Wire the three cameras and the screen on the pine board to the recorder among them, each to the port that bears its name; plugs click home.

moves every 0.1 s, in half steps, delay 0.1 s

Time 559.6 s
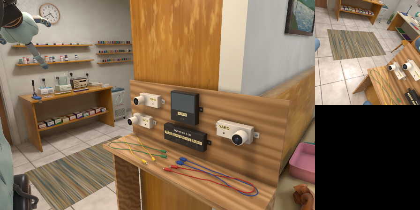C516 R401496421477538590597510521142t500418647i571541647m429541647e457486289

hold
B504502498
B514507494
B527514488
B540520483
B548523480
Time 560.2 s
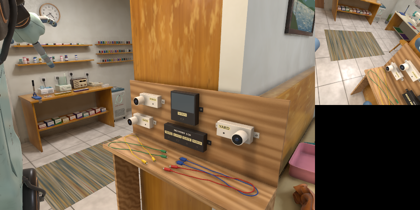C516 R405496429479537590598510518142t500418647i571541647m429541647e458486294

B552525478
B553526477
B547523480
B539519483
B528513488
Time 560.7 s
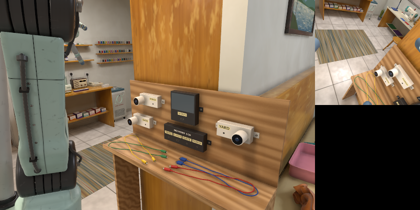C516 R419497462486538591599511511142t500418647i571541647m429541647e460485322

B514507494
hold
hold
hold
hold
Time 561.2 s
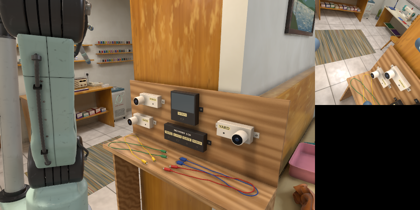C516 R421496467488538592599510509142t500418647i571541647m429541647e462486329

hold
hold
hold
hold
R500506500
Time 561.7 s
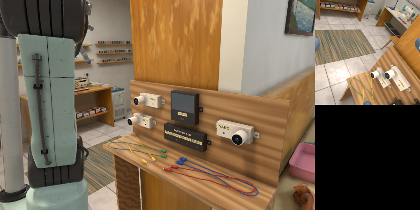C516 R422496467488538592599510509142t500418647i571541647m429541647e462486329

R500518500e502516501
R500528500e503532503
R498536499e505544505
R498540499500500500500e505544503
R502548501e502544501
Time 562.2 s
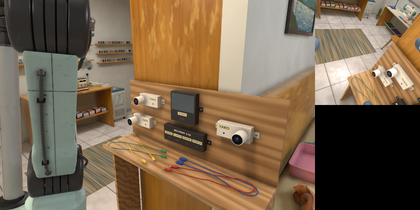C516 R421504467488538592599511509142t500418647i571541647m429541647e462491330

R502550501e504544499
R500544500e504542501
R500540500e504540501
R500540500e504540501
R500538500e505540503
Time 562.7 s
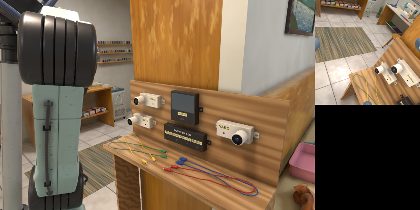C516 R422516467488538592599511509142t500418647i571541647m429541647e463503330

R502540501e505540503
R502542501e507542502
R500544500e509542504
R500544500e512542505
R501538502e512542507
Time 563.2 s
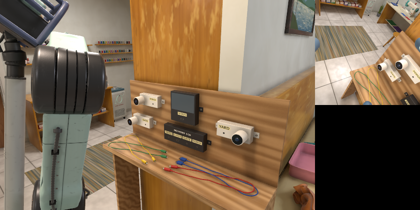C516 R422528467488538592599511509142t500418647i571541647m429541647e465514331

R501540502e515544508
R501544502e517548510
R502546499e519548509
R502544501e517546510
R504544505e515544510
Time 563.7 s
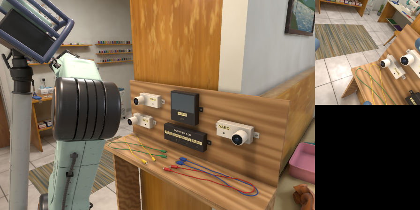C516 R422539468488538592599511509142t500418647i571541647m429541647e469526333

R507544509499500502500e512544511
R509548510e510546512
R512552511e510546512
R511548509498500501500e512546513
R508536508e517546516
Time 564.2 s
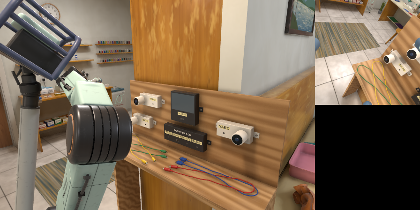C516 R424552470487539591599512509142t500418647i571541647m429541647e472539336

R505526505e516538514
R501512504e508520508
hold
R500502500
hold
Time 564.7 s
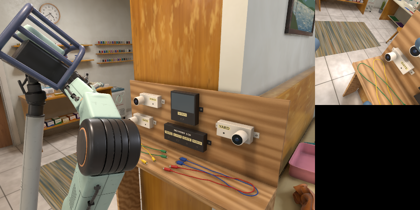C516 R425556471487539591599512509142t500418647i571541647m429541647e475546339

hold
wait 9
R501500502t500501500i499500500m501500500
R505494505501494496500t500512500i490494500m510494500
R512488507502488491500
R519486509504482486500t500511499i491495499m509495499
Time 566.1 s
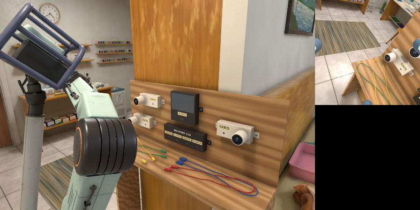C516 R426556472485539591599510512134t500425647i565538647m435538647e474546338

R526488509506478484500t500507499i491495499m509495499
R529492508506480484500t500506500i490495500m510495500
R531498506506480484500t500505500i490494500m510494500
R530502504506480484500t500506500i489494500m511494500
R532504503507478481500t500507500i490494500m510494500
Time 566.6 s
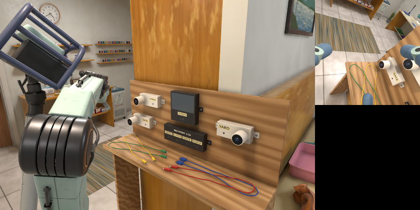C516 R434554474475538589596495529104t500436647i551529647m449530647e457542332

R538510504509474479500t500508500i490494500m510494500
R545514504509472479500t500508500i490494497m510494497
R551518502510470476500t500508500i490494493m510494493
R554522499510470476500t500509500i490494489m510494489
R554526499508472477500t500510500i489494489m511494489
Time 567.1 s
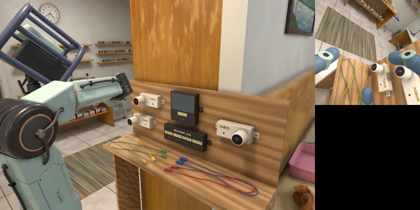C516 R446558474461538584583474550072t500448646i535520642m465520642e434536341

R555530497508472477500t500512494i490494492m510494492
R557532496508472477500t500512490i490494496m510494496
R559536496508470477500t500512487i492495499m508495499
R557538496508470477500t500511491i495497500m505497500
R559540494507472475500t500509495i495498500m504497500
